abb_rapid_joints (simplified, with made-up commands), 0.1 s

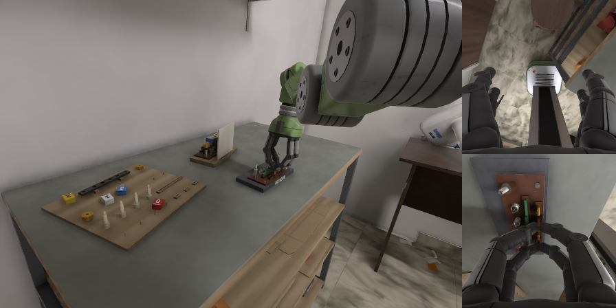R joints 85 -11 66 41 137 133 -105, 143 -592 56, 9 16 -98, -88 48 0, 0, tips 18 -7 146, 18 7 146, -18 6 146, -18 -5 146. L joints -18 -22 85 55 108 161 -144, 452 78 190, 0 0 -100, 0 -100 0, 126, tips 18 74 147, 18 -74 147, -18 -74 147, -18 74 147. Torso joints 809. Base. Camera 190 102 357, 13 -92 -37, -99 -16 6
T_ROB_R: MoveAbsJ [84.9,-10.8,66.3,41.2,137.0,133.4,-104.6], v10, fine, tool0;
T_ROB_R: g_MoveTo 0.0;
T_ROB_R: Set_thumb [18.3,-6.9,145.9];
T_ROB_R: Set_index [18.4,7.2,146.0];
T_ROB_R: Set_middle [-18.4,5.9,145.7];
T_ROB_R: Set_ring [-18.4,-5.2,145.7];
T_ROB_L: MoveAbsJ [-17.6,-22.3,84.8,54.9,108.1,161.4,-144.3], v10, fine, tool0;
T_ROB_L: g_MoveTo 126.1;
T_ROB_L: Set_thumb [18.4,74.0,146.6];
T_ROB_L: Set_index [18.4,-74.1,146.5];
T_ROB_L: Set_middle [-18.4,-74.1,146.5];
T_ROB_L: Set_ring [-18.4,74.1,146.5];
Set_torso [808.7];
Set_base [0.0,0.0,0.0];

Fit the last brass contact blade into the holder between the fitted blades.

T_ROB_R: MoveAbsJ [85.0,-10.6,65.6,41.4,137.5,132.7,-104.2], v30, fine, tool0;
T_ROB_R: Set_thumb [18.3,1.7,142.0];
T_ROB_R: Set_index [18.4,-5.1,140.7];
T_ROB_R: Set_middle [-18.4,-5.8,139.9];
T_ROB_R: Set_ring [-18.4,6.4,139.6];
Set_base [0.1,0.0,0.0];
